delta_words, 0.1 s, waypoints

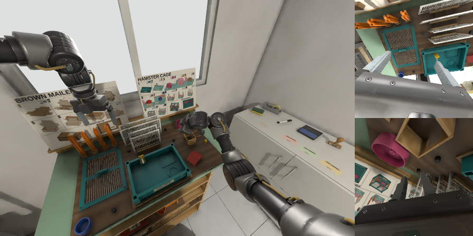R 17 523 559, -43 72 54, -31 45 -84, 34. L -335 345 399, 0 100 0, 100 0 6, 110. Base. Camera 1481, 0 63 78, 100 0 0

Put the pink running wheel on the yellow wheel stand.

R right 18 down 7 away 25 tipnear 6 cw 9 tipleft 6 L left 1 B500500501
